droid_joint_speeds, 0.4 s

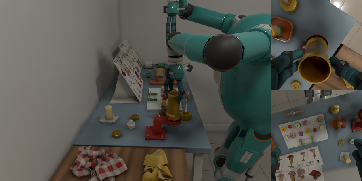R joints 106 38 -49 96 108 -115 -2, 371 -32 412, 0 0 -100, 0 100 0, 126, tips 0 -75 146, 12 74 147, -12 74 147. L joints 63 85 -51 135 -87 86 -167, 316 264 184, 0 -3 -100, -61 79 -3, 46, tips 0 31 145, 12 -31 147, -12 -33 147. Torso joints 484. Base. Camera 211 1127 544, 28 -89 -35, -96 -29 -4

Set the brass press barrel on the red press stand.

[0.00, 0.00, 0.00, 0.00, 0.00, 0.00, 0.00, 0.00, 0.000, 0.000, 0.000, 0.000, 0.000, 0.000, 0.000, 0.000, 0.000, 0.00, 0.00, 0.00, 0.00, 0.00, 0.00, 0.00, 0.55, 0.000, 0.016, 0.000, 0.000, -0.011, 0.000, 0.000, -0.008, 0.000, 0.000, 0.000, 0.000, 0.000]
